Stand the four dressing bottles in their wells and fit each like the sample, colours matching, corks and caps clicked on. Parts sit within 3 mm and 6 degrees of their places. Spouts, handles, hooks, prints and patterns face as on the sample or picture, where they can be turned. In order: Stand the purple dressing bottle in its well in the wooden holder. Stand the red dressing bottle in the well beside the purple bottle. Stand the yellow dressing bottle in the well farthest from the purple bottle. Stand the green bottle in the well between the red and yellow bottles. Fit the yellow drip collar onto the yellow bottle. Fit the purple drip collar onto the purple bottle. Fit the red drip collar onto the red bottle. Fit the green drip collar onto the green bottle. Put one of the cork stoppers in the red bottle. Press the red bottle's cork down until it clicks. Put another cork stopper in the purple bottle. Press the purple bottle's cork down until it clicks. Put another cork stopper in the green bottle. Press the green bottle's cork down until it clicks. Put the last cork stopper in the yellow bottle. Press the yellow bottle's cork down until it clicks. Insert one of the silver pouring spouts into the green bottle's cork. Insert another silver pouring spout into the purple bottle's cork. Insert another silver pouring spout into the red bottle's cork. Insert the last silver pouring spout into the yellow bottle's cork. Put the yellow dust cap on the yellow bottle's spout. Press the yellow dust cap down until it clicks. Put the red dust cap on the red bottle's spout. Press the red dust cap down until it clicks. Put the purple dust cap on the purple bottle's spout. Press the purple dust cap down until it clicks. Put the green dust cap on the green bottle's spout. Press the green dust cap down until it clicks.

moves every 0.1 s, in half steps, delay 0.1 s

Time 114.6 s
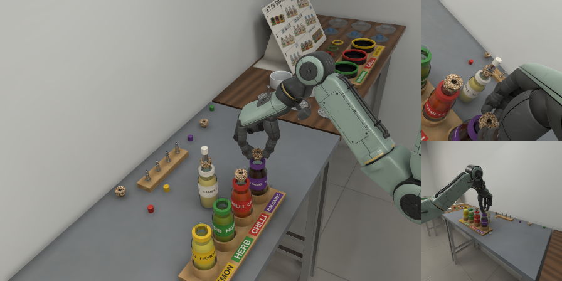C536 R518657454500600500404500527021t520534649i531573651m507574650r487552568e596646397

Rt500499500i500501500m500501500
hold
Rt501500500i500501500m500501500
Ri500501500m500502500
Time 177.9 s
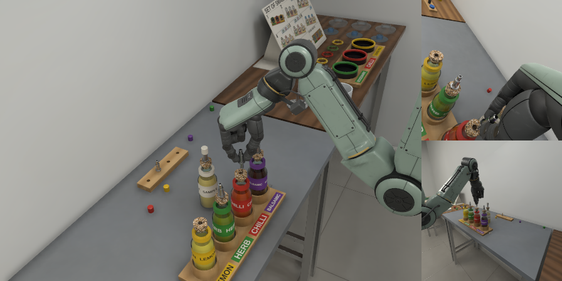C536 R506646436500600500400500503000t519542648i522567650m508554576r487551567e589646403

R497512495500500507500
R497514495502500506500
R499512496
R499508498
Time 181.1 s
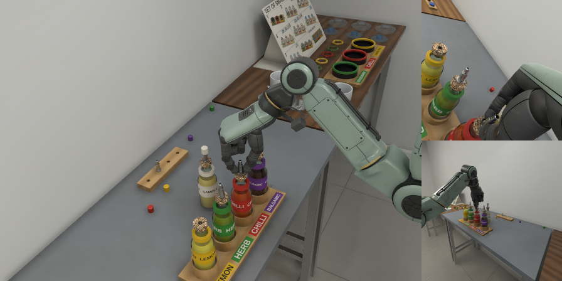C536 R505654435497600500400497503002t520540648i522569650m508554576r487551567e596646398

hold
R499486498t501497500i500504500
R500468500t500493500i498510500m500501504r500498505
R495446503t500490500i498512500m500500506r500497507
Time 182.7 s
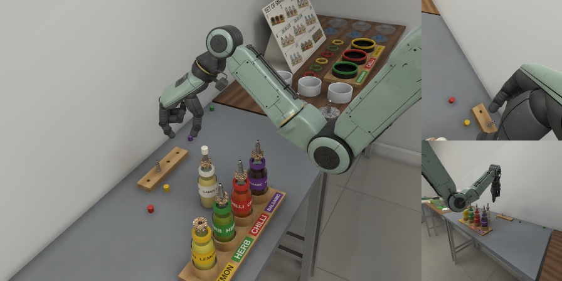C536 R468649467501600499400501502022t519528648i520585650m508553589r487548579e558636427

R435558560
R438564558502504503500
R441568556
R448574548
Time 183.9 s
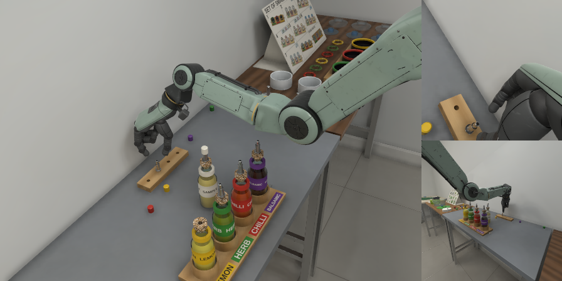C536 R445679488500600499400500505022t519528648i520585650m508553589r487548579e544624439

R500528490t500504500i500496500
R502536489i500495500
R503538493t500504500i500495500
R502534496t500504500i501495500
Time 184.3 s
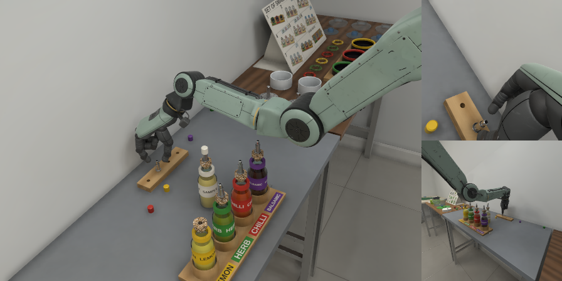C536 R446685486500600499400500505017t520531648i520581650m508553589r487548579e544625438

R500526500i501495500
R500516500t500503500i501495500
R500510500t500504500i500495500
Ri500495500
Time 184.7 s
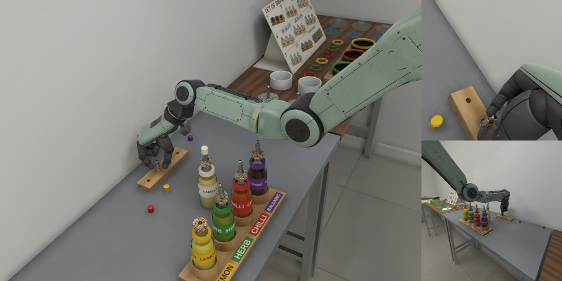C536 R446690486500600499400500505010t520535649i521575650m508553589r487548579e544625438

Rt499504500i500495500
Rt500504500i501495500
Rt500504500i501495500
Rt500504500i501495500
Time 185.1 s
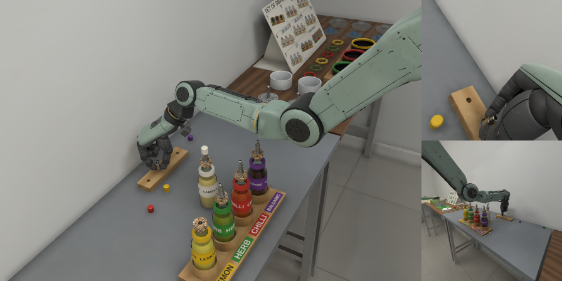C536 R446691486500600500400500505002t520540649i522569650m508553589r487548579e544625438

Rt500501500i500498499
Rt501506498i501493497m500500499r500500499
R502494499t501511497i501489496m500500496r500500496
R500486500t501512496i502488496
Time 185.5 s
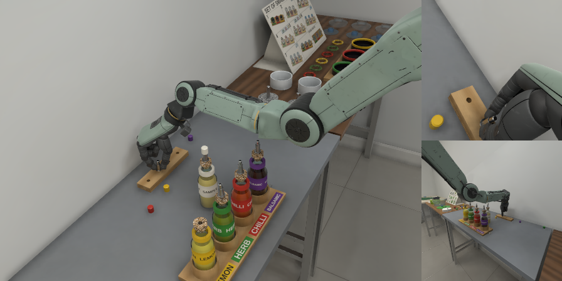C536 R446690486500600500400500505000t520541649i522567650m508553589r487548579e544625438

R500482500t501512496i502488496m500500496r500500496
R500478497t501512496i502487496m500500496r500500497
R505468489r500500497
R510458479m500500496r500501497
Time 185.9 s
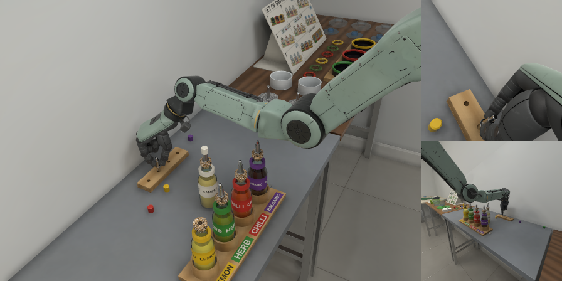C536 R446686485500600500400500505000t519542648i522567650m508553583r487549574e545625437

R519448460
R526442440t502512497m500500496r500501497
R530440428502498499500
R533442421m500500497r500501497
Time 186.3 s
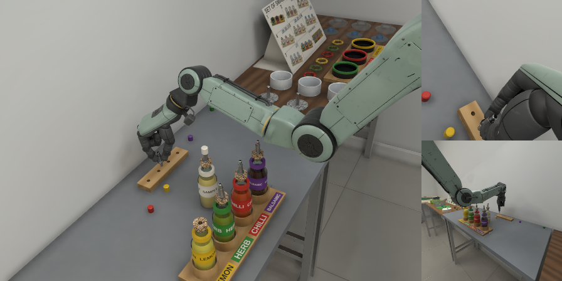C536 R450674475499600500400499505000t519541648i522567650m508553579r487550570e550631431

R533444418m500501497
R533446418
R535450417r500501499
R534452416497498500500
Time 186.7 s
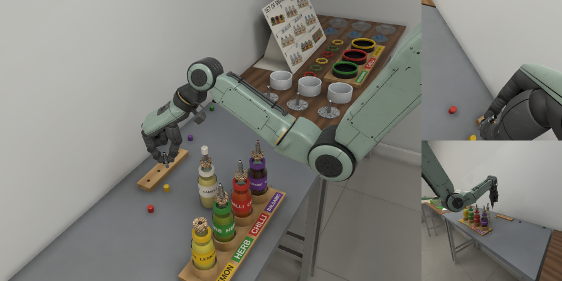C536 R459660455499600501400499505000t519541648i522567650m508554576r487551568e558638420

R535452414
R534454413
R535458410
R536460412
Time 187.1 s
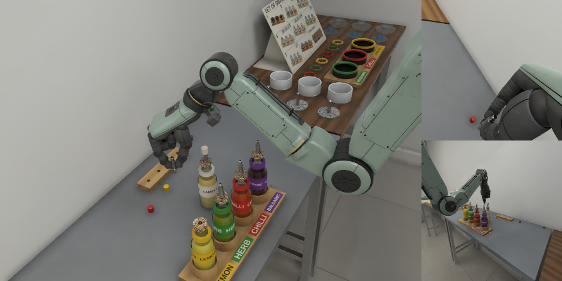C536 R466651439499600501400499504000t519541648i522567650m508554576r486551567e563640414

R536462409499500498500
R535466407
R537472406498502497500
R537478406
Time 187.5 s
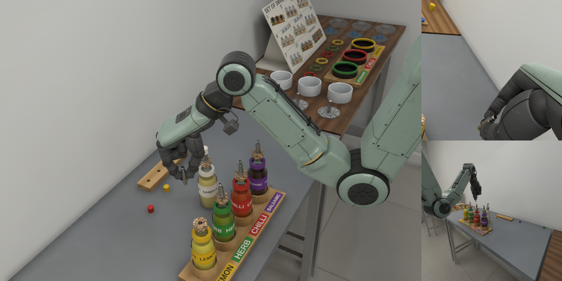C536 R474643419499600501400499505000t519541648i522567650m508554576r486551567e567642407

R535494410
R529508419
R520520445
R511528473
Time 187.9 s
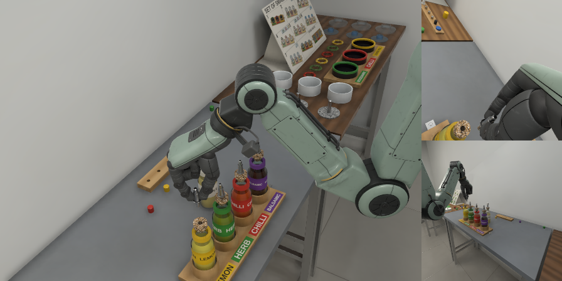C536 R481642400500600501400500506000t519541648i522567650m508554576r486551567e573644401

R503522491
R500508497498502501500
hold
hold
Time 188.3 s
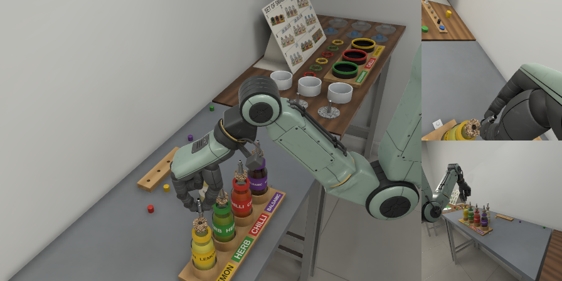C536 R482646398500600500400500506000t519541648i522567650m508554576r486551567e578645400

R498506497497498502500
R495512493492500503500
R498514497495500503500
R498510501
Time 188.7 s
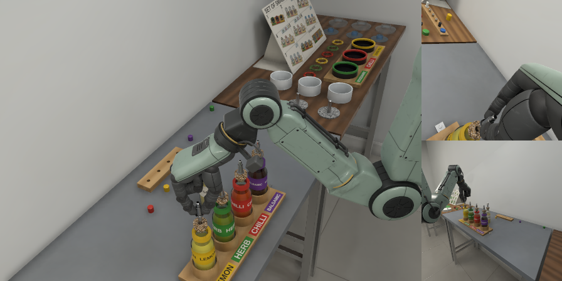C536 R481648397498600497400499506000t519541648i522567650m508554576r486551567e579645400

R500508500
R500506500
R500508500
R500508500
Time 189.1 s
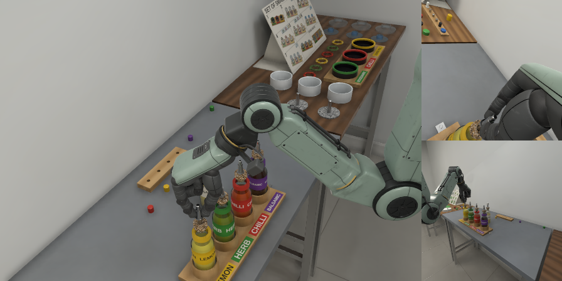C536 R481649397498600497400498506000t519541648i522567650m508554576r486551567e581645400

hold
hold
R500508500
R500510500
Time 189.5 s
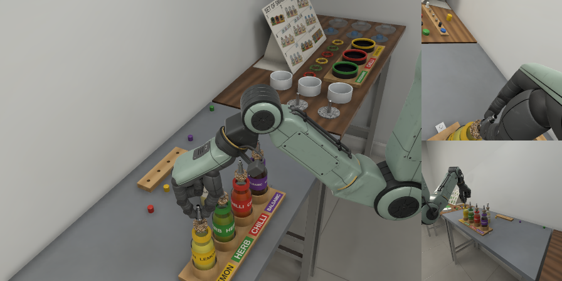C536 R481650397497600497400497506000t519542648i522567650m508554576r486551567e582645400

R500514500
R500518500
R500520500
R500524500
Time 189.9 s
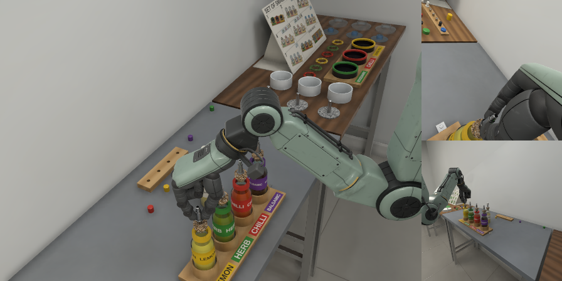C536 R481651397497600497400497506000t519542648i522567650m508554576r486551567e583645400

R500528500
R501528502
R500524500t503512496
R500520500
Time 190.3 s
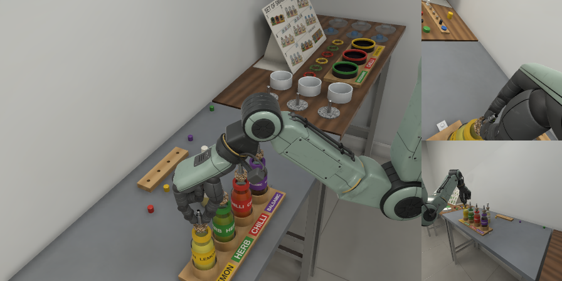C536 R481654397497600497400497506000t519541648i522566650m508554576r486551567e585646400

hold
Rt501512497
hold
hold
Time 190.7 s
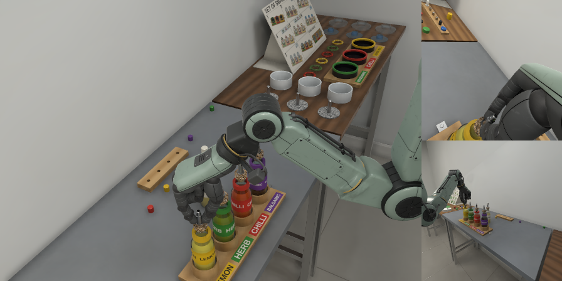C536 R481654397496600497400496506000t519541648i522566650m508554576r486551567e585646400

R500510500t501507498i501494498
R500502500t501500500i500501500
R500502500t500499500
hold
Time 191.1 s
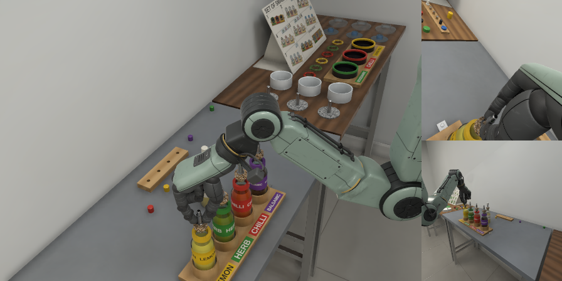C536 R481654397497600497400497506002t519540649i522567650m508554576r486551567e585646400

Rt500499500i500501500
hold
R500500500t500495500i499505500m500500501r500500501
R500492500t501494500i499510499m500500502r500498506
